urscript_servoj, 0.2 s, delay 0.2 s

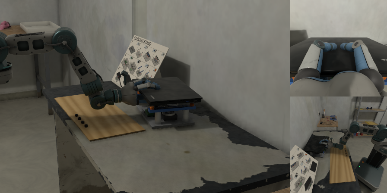R joints 42 18 78 84 -15 -76 120, 542 -650 126, 56 -83 8, -55 -44 -71, 22, tips 0 -20 156, 20 0 157, 0 21 156, -21 0 156. Torso joints 575. Base. Camera -1012 -1143 641, 90 31 -32, 33 -94 1
servoj([0.7334, 0.3063, 1.3606, 1.4671, -0.2686, -1.3285, 2.1024])
rq_move(220)
set_thumb([0.000, -0.020, 0.156])
set_index([0.020, 0.000, 0.157])
set_middle([0.000, 0.021, 0.156])
set_ring([-0.021, 0.000, 0.156])
set_torso([0.575])
set_base([0.000, 0.000, 0.0000])

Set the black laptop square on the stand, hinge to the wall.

servoj([0.7514, 0.2816, 1.4053, 1.4232, -0.2719, -1.3570, 2.0938])
rq_move(243)
set_thumb([0.000, 0.007, 0.139])
set_index([-0.024, 0.001, 0.120])
set_middle([-0.002, -0.021, 0.125])
set_ring([0.022, 0.001, 0.124])
set_base([0.000, 0.000, -0.0001])
